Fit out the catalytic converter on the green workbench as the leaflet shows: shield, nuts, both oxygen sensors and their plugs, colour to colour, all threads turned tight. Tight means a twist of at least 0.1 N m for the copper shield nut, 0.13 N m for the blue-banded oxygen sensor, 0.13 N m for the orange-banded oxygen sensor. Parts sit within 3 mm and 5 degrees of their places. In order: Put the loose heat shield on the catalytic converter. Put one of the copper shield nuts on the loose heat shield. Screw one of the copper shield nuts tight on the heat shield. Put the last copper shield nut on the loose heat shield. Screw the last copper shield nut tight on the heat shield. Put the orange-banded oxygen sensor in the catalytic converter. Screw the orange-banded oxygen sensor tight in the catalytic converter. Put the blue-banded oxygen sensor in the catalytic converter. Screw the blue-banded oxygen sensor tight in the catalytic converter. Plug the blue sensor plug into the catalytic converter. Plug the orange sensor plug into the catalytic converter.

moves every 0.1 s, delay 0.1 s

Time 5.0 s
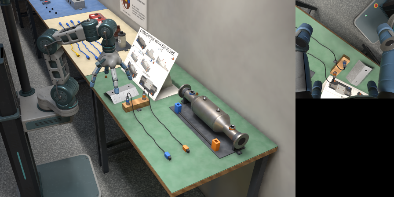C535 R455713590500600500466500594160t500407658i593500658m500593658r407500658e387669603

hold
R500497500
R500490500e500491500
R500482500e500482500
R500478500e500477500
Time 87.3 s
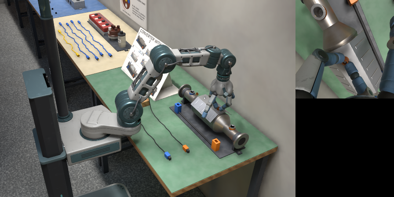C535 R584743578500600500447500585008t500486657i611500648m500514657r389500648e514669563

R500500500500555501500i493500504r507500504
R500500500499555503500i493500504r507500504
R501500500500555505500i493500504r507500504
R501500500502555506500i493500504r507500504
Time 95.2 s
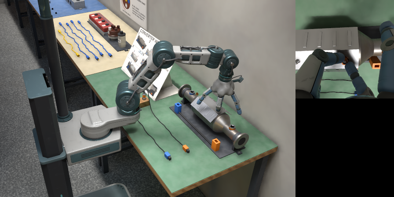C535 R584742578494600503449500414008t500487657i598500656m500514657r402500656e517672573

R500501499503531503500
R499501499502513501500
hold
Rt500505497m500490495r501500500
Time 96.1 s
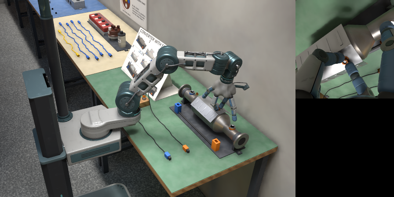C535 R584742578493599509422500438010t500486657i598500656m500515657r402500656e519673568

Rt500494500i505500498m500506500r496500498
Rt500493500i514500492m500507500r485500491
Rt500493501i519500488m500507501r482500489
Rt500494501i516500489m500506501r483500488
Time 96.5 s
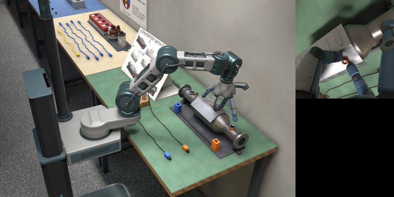C535 R584743578493599509422500438021t500480657i609500650m500520657r391500650e519673568

R500501501499494499500t500495501i509500493r487500490
R501501501498478498500t500498500i509500492m500501500r490500492
R501500502497463497500t500503499i505500496m500495498r496500497e491495518
R501500501497453495500t500507498i497500502m500490496r505500504
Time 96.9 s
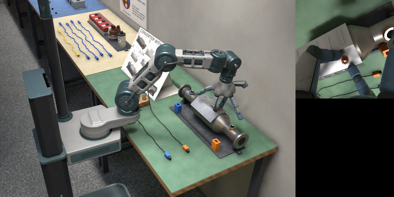C535 R584743578493600505442500418024t500478656i621500641m500521656r377500639e517672573

R500500501498448494500t500508497i493500505m500489495
R498499501498446495500m500492497r507500505
R499499500499446496500i493500505r507500505
R500500500500446497500i493500505r507500505
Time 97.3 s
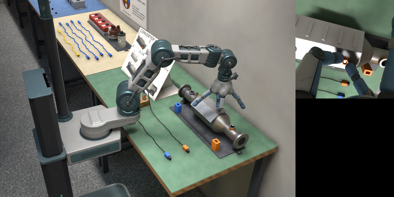C535 R584743578499600500515501401010t500485654i614500646m500514654r385500645e513669575

R500500501500446499500i493500505r507500505
R500500501500446499500i493500505r507500505
R500500500501446499500i493500504r507500504
R500500500503446498500t500501500i492500504r507500504
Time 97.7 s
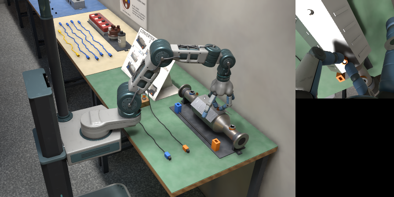C535 R584743578501600501580500441009t500485654i606500652m500514654r393500651e512668572

R500501500505446498500i494500503r506500504
R500501499506446499500i494500503r507500503
R500501499507447501500t500501500m500498499r504500502
R501501500505447501500t500500501m500499500r501500500
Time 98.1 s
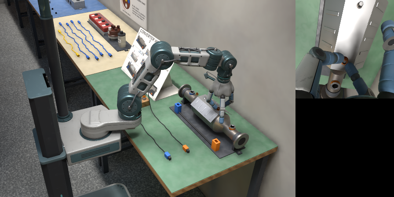C535 R584742578498600509599500515010t500485654i599500655m500514654r401500655e515669565

R501501500503448501500r501500500
R500501500501464501500t500503499m500497499
Rm500496498
R500501499500513500500t500505498m500495498
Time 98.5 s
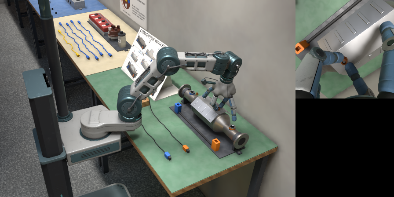C535 R584742578493599509578500562010t500484655i598500656m500514654r402500655e519672562

R500501499500535500500t500504498r501500501
R500501500499546499500
R500501500496548499500
R499500500494548500500
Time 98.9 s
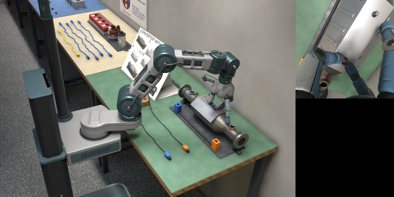C535 R584743578499600509600500509009t500485655i598500656m500513654r403500656e514668565

R500500501494547501500
R500500501496533500500
R500500500498514500500
R500500500499502500500
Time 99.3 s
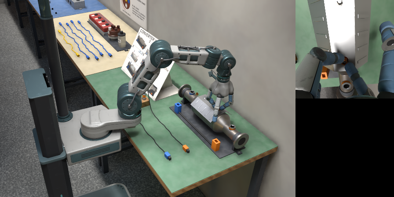C535 R584743578501600503593500463009t500486655i598500656m500514654r403500656e512667570

Rt500501500m500498499
Rt500499501i502500499m500502501r497500498
Rt500501499i506500497m500498499r493500496
R500501501498500501500t500507497i507500497m500490495r493500496
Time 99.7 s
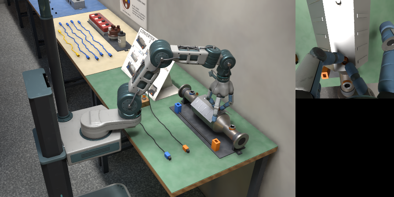C535 R584743578501600503593500463011t500485655i599500655m500514655r401500655e512667570

R500501501497500501500t500511494i503500499m500484491r497500499
R500500501t500511494i498500501m500483490r502500501
R500500500499503500500t500513492i498500501m500478486r504500502
R500501500499510500500t500513492i498500501r505500502
